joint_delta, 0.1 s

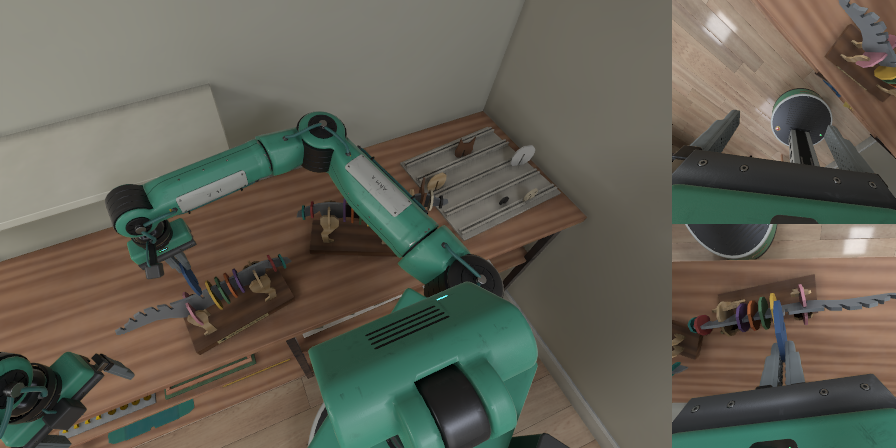R joints 104 16 -91 84 -77 95 -87, 604 -5 310, -1 0 -100, 41 91 -1, 5. L joints 117 55 -91 115 -66 102 -117, 477 256 379, -1 -1 -100, 0 -100 1, 110. Torso joints 634. Base. Camera 102 73 994, 34 -43 -83, -82 -57 -4

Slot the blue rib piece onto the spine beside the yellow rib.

R491493495500489489499495 B500500500
